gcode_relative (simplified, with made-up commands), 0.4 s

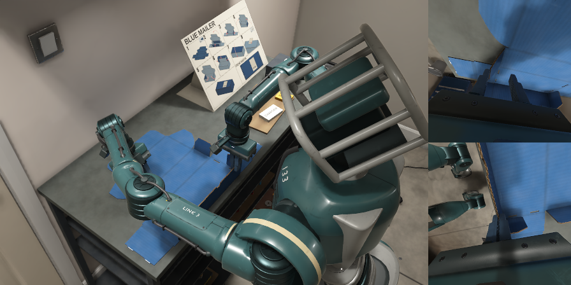R 346 -105 75, -1 0 -100, 100 1 -1, 2. L 520 119 69, -51 1 -86, 0 -100 0, 43. Base. Camera -71 588 979, 42 -57 -70, -80 -59 1

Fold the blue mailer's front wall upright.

T1 G91 G1 X0.0 Y0.0 Z0.0 A0.0 B0.0 C0.0 S0.5
T2 G91 G1 X1.3 Y1.9 Z-7.2 A0.0 B0.0 C0.0 S42.4
